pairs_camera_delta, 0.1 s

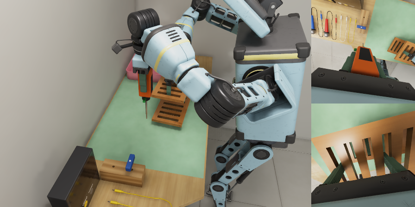R 84 -78 1309, 0 78 63, 31 -60 74, 102. L -34 -64 828, 0 79 62, 21 -60 77, 42. Base. Camera 992, 0 -77 -64

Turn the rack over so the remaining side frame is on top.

R: position x=-7 y=+29 z=-4 rotation rx=+4.5 ry=+1.0 rz=-1.1 grip=-36 | L: position x=+1 y=-1 z=-2 rotation rx=+0.1 ry=-0.1 rz=+0.1 grip=-10 | base forward=+0 left=+0 turn_left=+0.0
